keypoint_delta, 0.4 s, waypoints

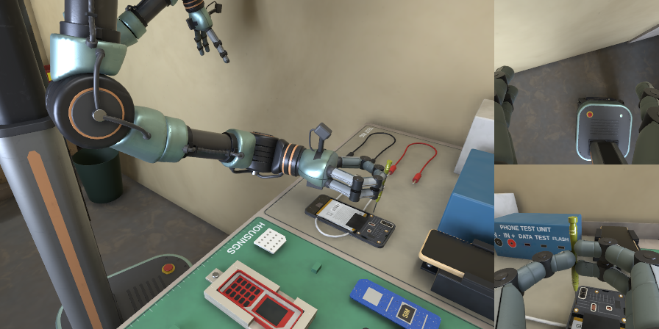R 237 310 467, 90 0 -43, -43 -3 -90, 0, tips 0 -10 130, 12 6 131, -12 6 131. L -106 239 1106, 31 93 20, 55 0 -84, 126, tips 0 75 145, 12 -74 147, -12 -74 147. Base. Camera 398, 0 51 86, 100 0 0

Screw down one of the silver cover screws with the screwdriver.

R494499420501501670530501667t500517490i500482486m500482483 L500499498500501501499500501 B500500500
